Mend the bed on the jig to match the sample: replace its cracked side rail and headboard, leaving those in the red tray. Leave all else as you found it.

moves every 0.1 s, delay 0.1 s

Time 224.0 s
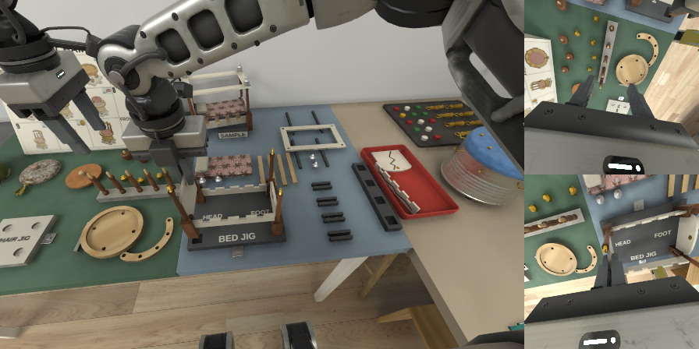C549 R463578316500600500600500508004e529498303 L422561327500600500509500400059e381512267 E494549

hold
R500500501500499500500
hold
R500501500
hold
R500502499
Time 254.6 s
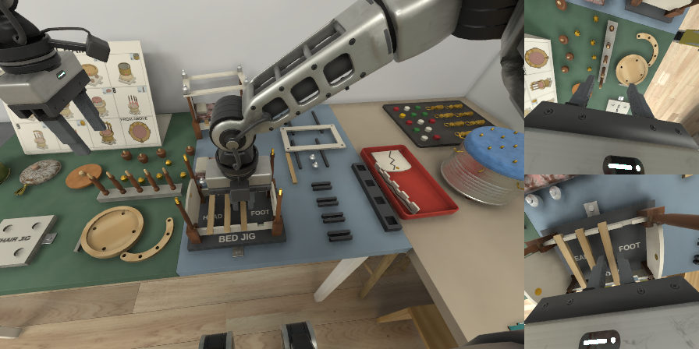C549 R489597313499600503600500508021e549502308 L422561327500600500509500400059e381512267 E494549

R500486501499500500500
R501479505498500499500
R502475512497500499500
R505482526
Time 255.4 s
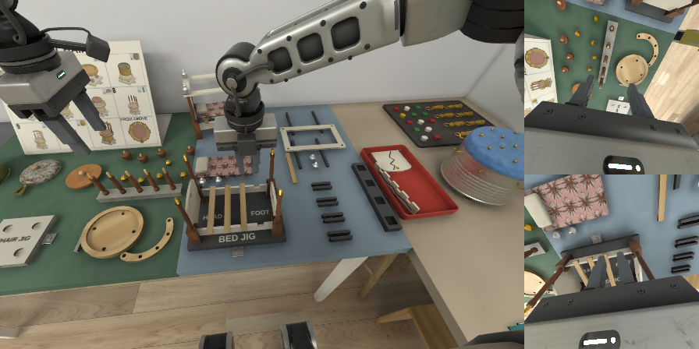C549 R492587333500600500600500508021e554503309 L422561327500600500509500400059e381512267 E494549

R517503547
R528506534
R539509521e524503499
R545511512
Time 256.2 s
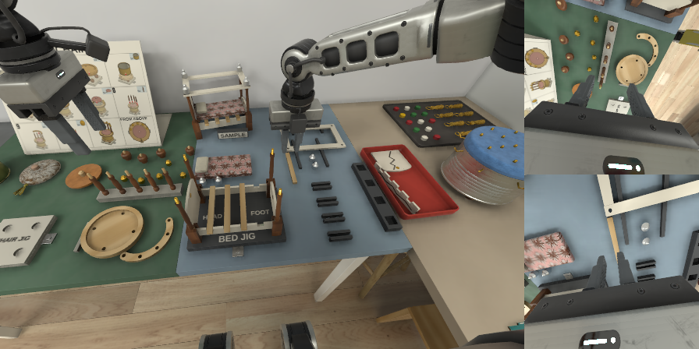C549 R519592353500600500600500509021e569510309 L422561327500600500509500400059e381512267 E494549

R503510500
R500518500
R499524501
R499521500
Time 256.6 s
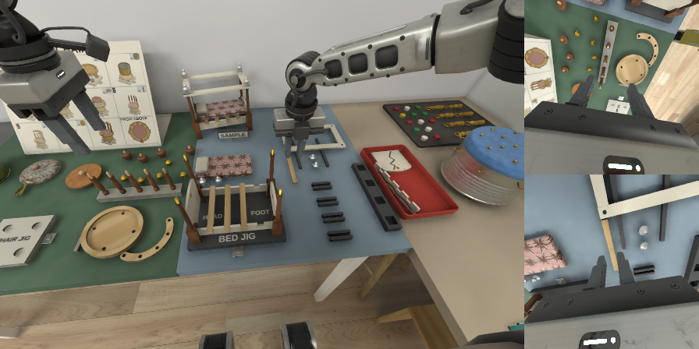C549 R520599353500600500600500509021e570513310 L422561327500600500509500400059e381512267 E494549

R500513500
R500506500
hold
R500500500
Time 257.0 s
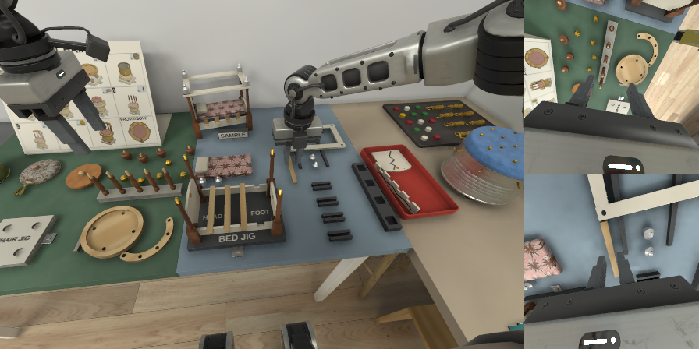C549 R520604353500600500600500509021e569517310 L422561327500600500509500400059e381512267 E494549

hold
R500501500
R500505500
R500510500
R500513500
R500512500
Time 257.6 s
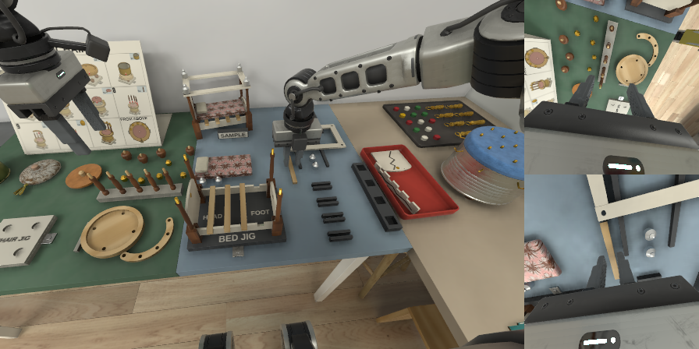C549 R520606353500600500600500509021e569518311 L422561327500600500509500400059e381512267 E494549

R501507500
hold
hold
R499500500500501500479
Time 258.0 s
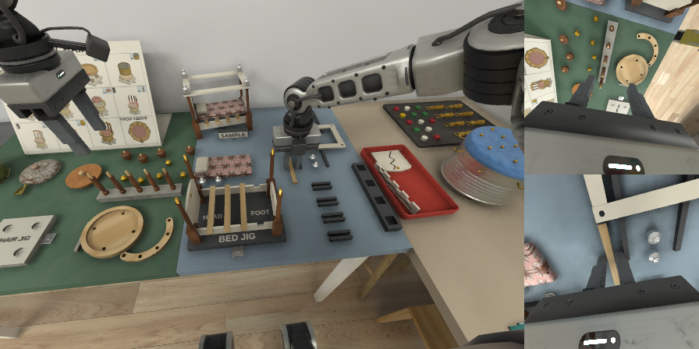C549 R520609353500600500600500509021e568520311 L422561327500600500509500400059e381512267 E494549

hold
R500500500500500500500
hold
hold
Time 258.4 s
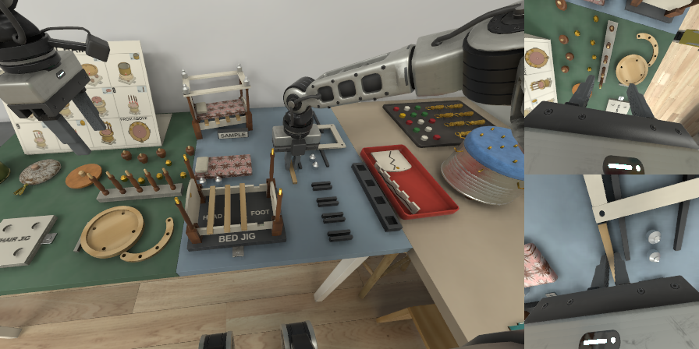C549 R520609353500600500600500509011e568520311 L422561327500600500509500400059e381512267 E494549

hold
R500494500
R500485500
R498472500
R493464499
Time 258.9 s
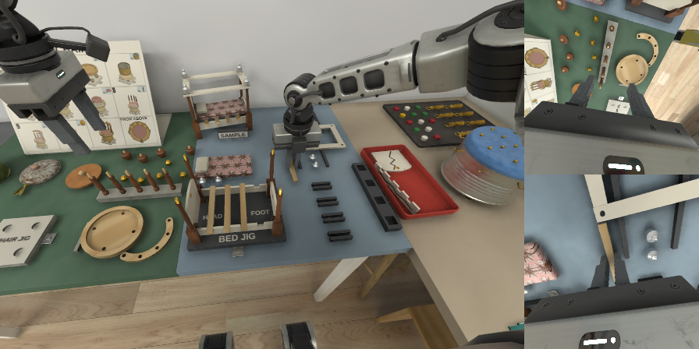C549 R520606353500600500600500509011e569518311 L422561327500600500509500400059e381512267 E494549

R480465497
R467471495
R458478494
R455482492
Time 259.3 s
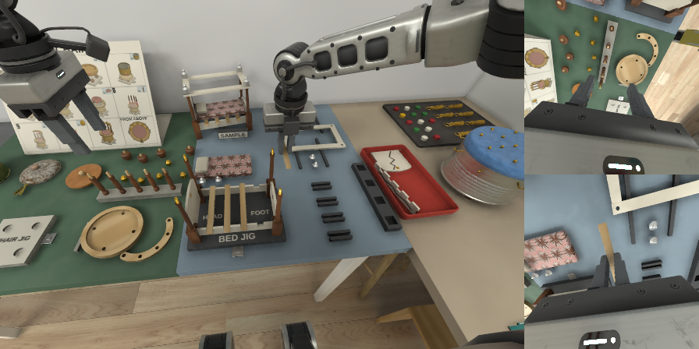C549 R512592352500600500600500509011e565511310 L422561327500600500509500400059e381512267 E494549

R464488484500500499500
R478492474500500498500
R491496462501500498500
R499499452501500497500
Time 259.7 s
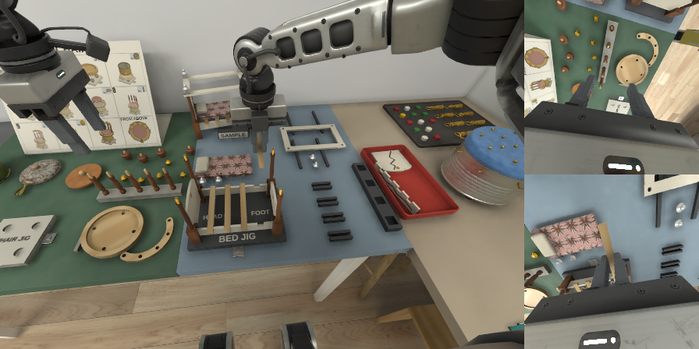C549 R497586345502600500600498509011e555508310 L422561327500600500509500400059e381512267 E494549

R504500447500500495500
R505500448499500495500
R504502457499500495500
R503505468500500495500
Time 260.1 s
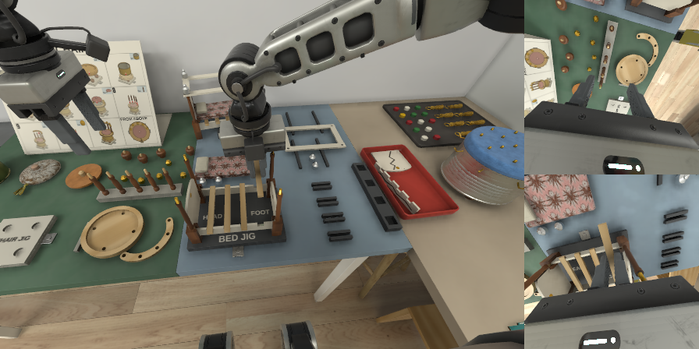C549 R497586321509600501599491509011e556499307 L422561327500600500509500400059e381512267 E494549

R501512482500500493500
R500518493501500491500
R499517499501500491500e475505501
R500511500501500494500
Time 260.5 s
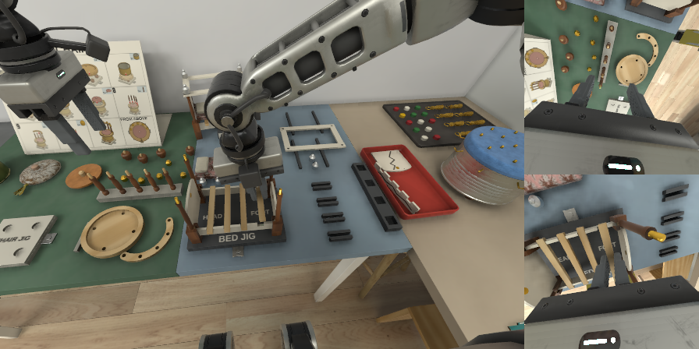C549 R498590314518598502598482509011e550500307 L422561327500600500509500400059e381512267 E494549

R500505500500500497500
hold
hold
hold
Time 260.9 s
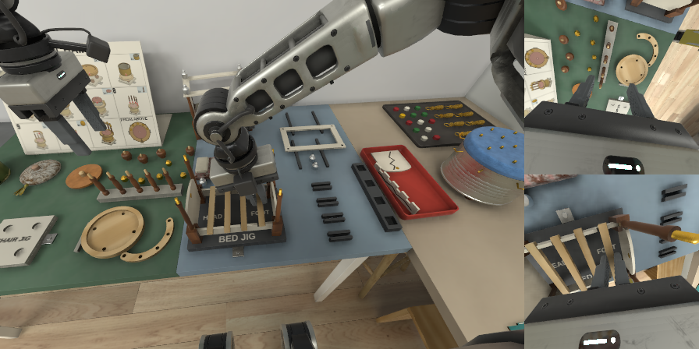C549 R498594314524597502597476508011e545501307 L422561327500600500509500400059e381512267 E494549

R499502500
R498504500
R498504500
R498504500500500501500
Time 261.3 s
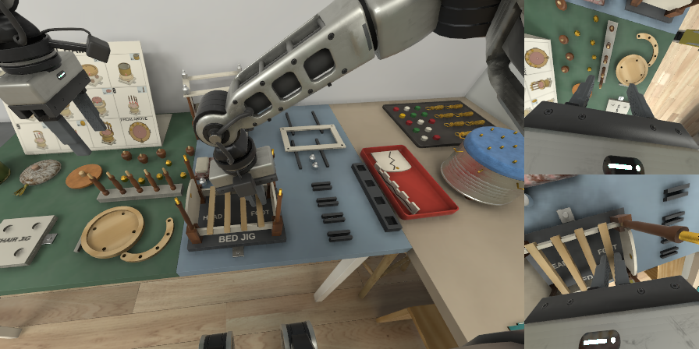C549 R497595314524597502597476508011e544501308 L422561327500600500509500400059e381512267 E494549

R499504500500500507500
R501504500499500513500
R501503501498500516500
R500503500498500515500
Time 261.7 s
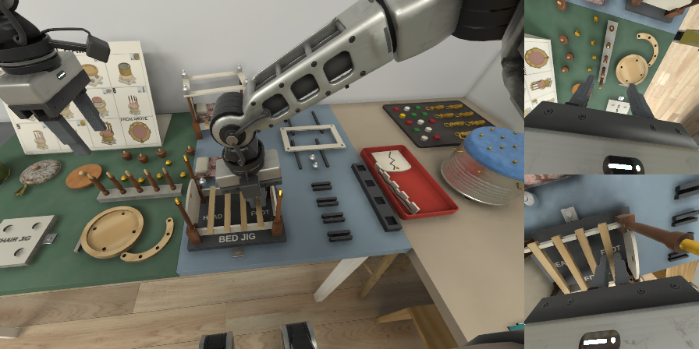C549 R497596314511599501599489509011e549502308 L422561327500600500509500400059e381512267 E494549

R500502500499500509500
R500500500
hold
hold
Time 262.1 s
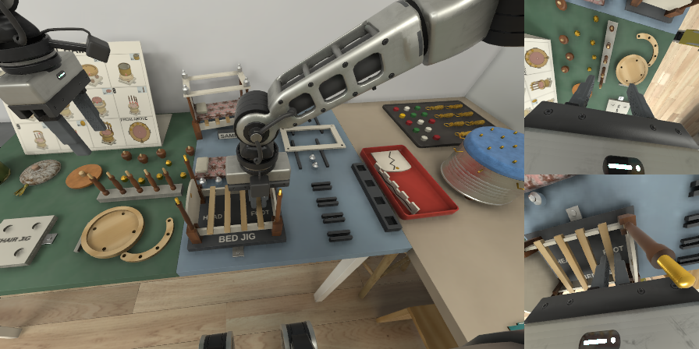C549 R497597314500600500600500509011e558504309 L422561327500600500509500400059e381512267 E494549

R500500500500500500510
hold
R500499500
R500494500
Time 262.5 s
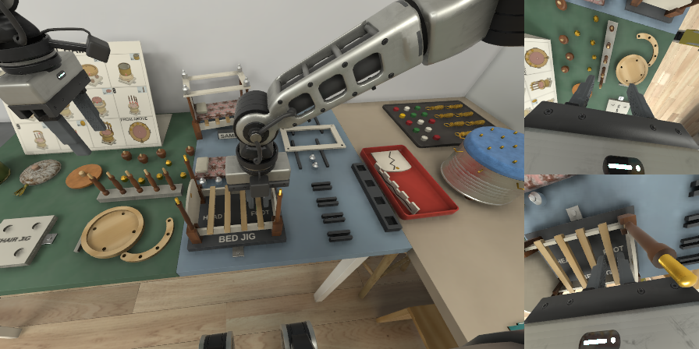C549 R497597314500600500600500509021e558504309 L422561327500600500509500400059e381512267 E494549

R500486500
R500472500
R500459500
R501451500
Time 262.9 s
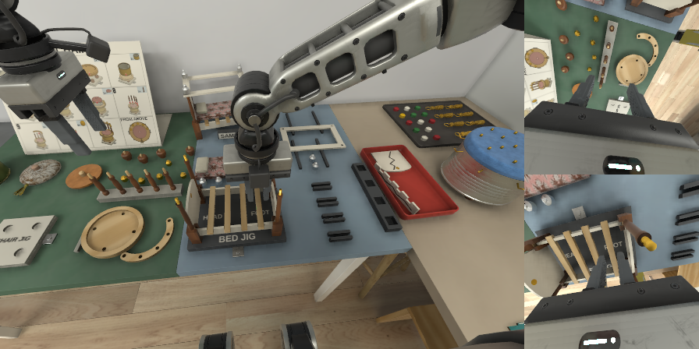C549 R497588314500600500600500509021e560500307 L422561327500600500509500400059e381512267 E494549

R501450500
R503458501
R508470502 L501500501500500500503
R521483506e520493491 L506501503
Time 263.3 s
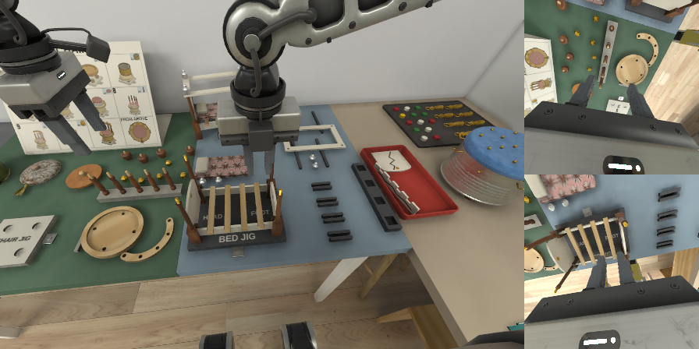C549 R498568315500600500600500509021e565492302 L422561327500600500509500400059e381512267 E494549

R533495510500499500500e530499491 L513502507500500500507
R541503519500493500500e535508493 L524504513
R542507529500484500503 L535506519500500500507
R535512538500473500500 L543508523
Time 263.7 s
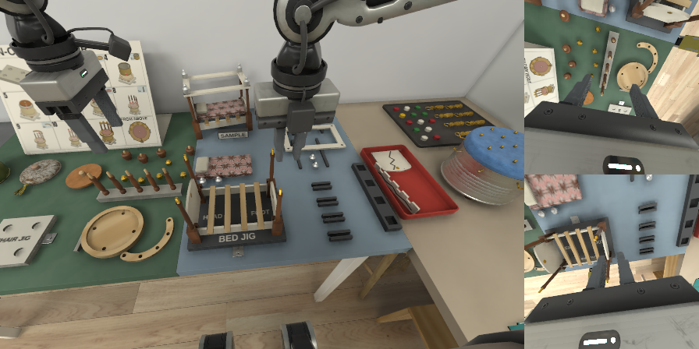C549 R513566321500600500599500517021e577491299 L430562331500600500509500400076e385511272 E494549

R528516544500465499503 L546508525500500500508
R523517547500461499500 L547508526
R522517548500460500500 L547508526501500500507
R522517548500460500500 L547509525
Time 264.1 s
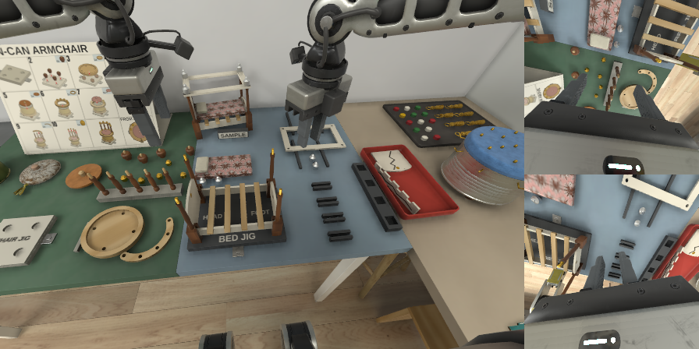C549 R525573340500600500577500563026e584501301 L450566341500600499509499400091e399511286 E494549

R521517547501460500504e492519510 L546512524500500500506
R521517548501460500500e487518511 L542521523
R521518547501460500500 L536532519
R518524542501464500500 L524542513
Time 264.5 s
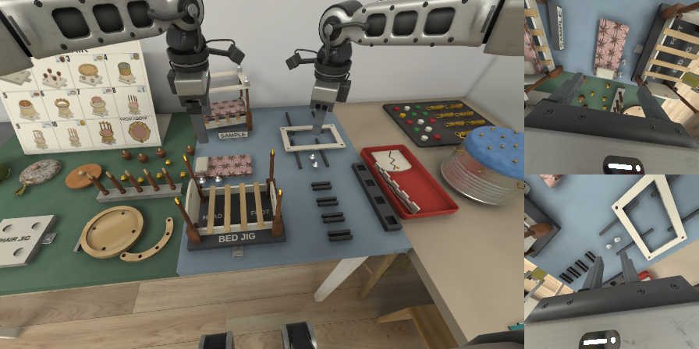C549 R535580360500600499528501596030e581511305 L469573351500600499509499400097e419515297 E494549

R514532534501471500500 L512549508
R507538521501482500500 L504550504
R502541509501492500500 L501545501e503520501
R500532503 L500532499e501512500
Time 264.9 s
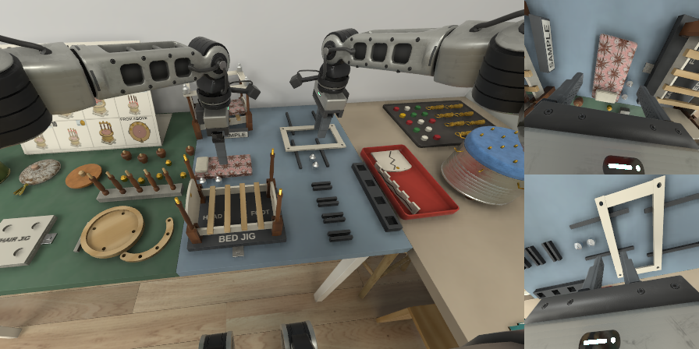C549 R541595372500600499493501600030e574523310 L475594354500600499509499400097e428526301 E494549

R499520501 L500519500
R499509500 L500508500
hold
hold
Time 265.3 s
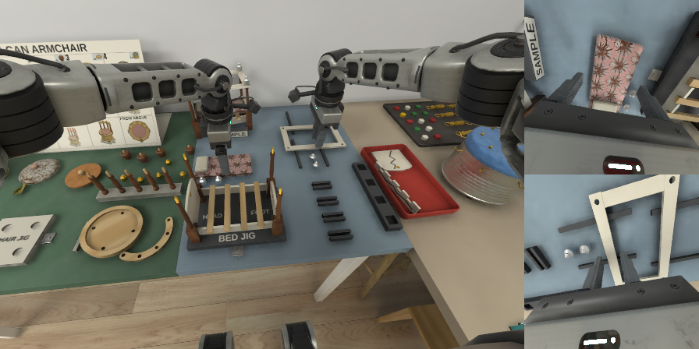C549 R541602373500600500492500600030e572528311 L475601354500600500509500400097e429529301 E494549

hold
L499504500
L499508500
L500513500
L501516500
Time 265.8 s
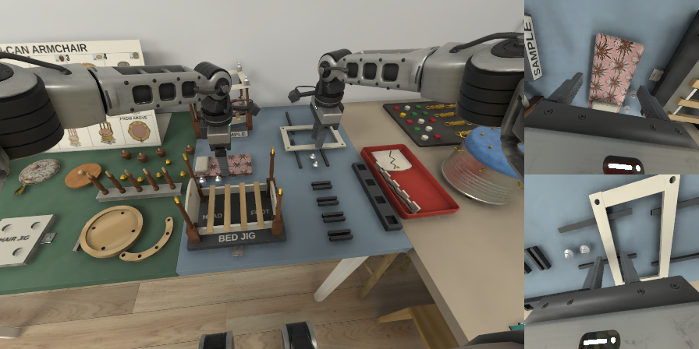C549 R541602373500600500492500600030e572528311 L474602354500600500509500400097e429530301 E494549

L500515500
L500510500
L500504500
hold
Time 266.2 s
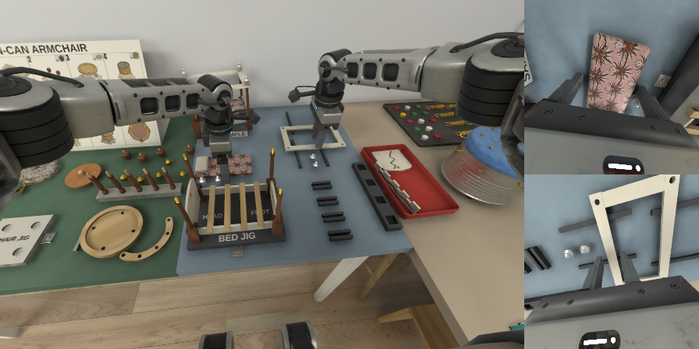C549 R541602373500600500492500600030e572528311 L475608354500600500509500400097e430533301 E494549

L500500500500500500476
hold
hold
hold
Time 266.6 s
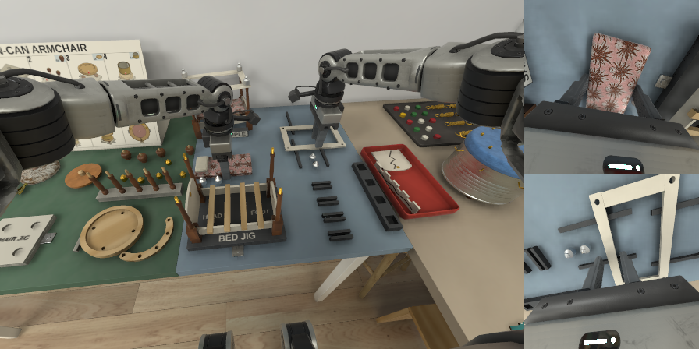C549 R541602373500600500492500600030e572528311 L474608354500600500509500400076e430534301 E494549

L500500500
L500500500500500500496
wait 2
L500494500
L500485500
L500473500
L500463500
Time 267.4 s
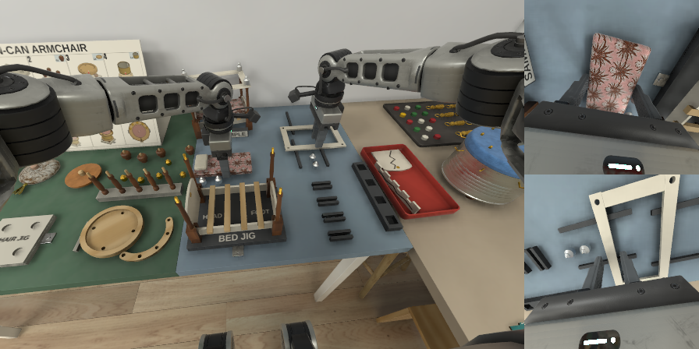C549 R541602373500600500492500600030e572528310 L475606354500600500509500400076e429532301 E494549

L500458500
L500456500
L500456500
L500456500
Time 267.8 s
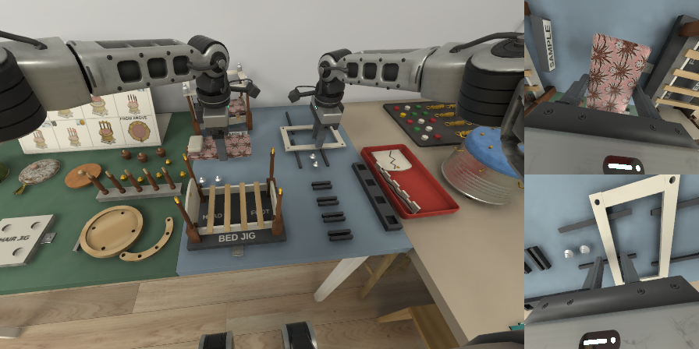C549 R541602373500600500492500600030e572528311 L475588354500600500509500400076e427523301 E494549

L500456499
L501457495
L504464485
L508472474
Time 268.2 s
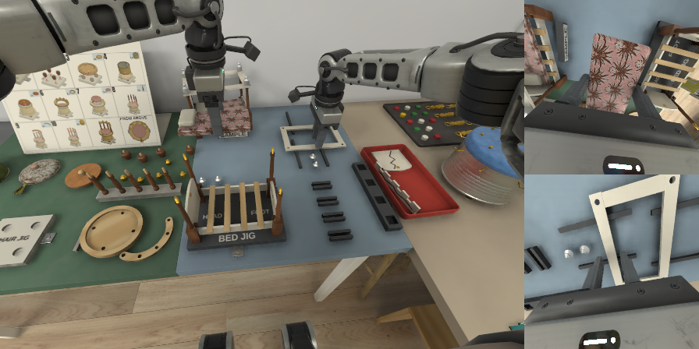C549 R541602373500600500492500600030e572528311 L475569353500600500509500400076e427514299 E494549

L511483465
L513493460
L513498458e486490493
L513499458e490490494
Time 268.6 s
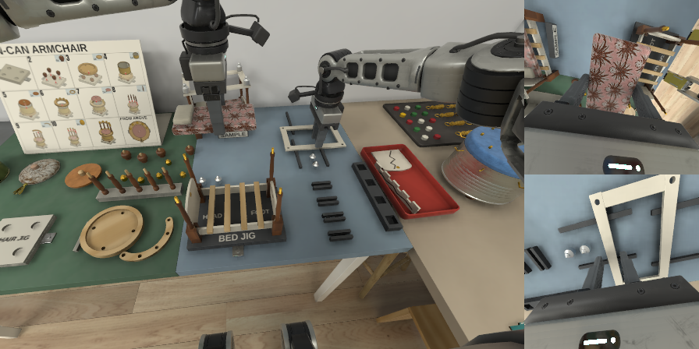C549 R541602373500600500492500600030e572528311 L479561339500600500509500400076e421508296 E494549

L513498458
L513500459
L511506466
L508514475
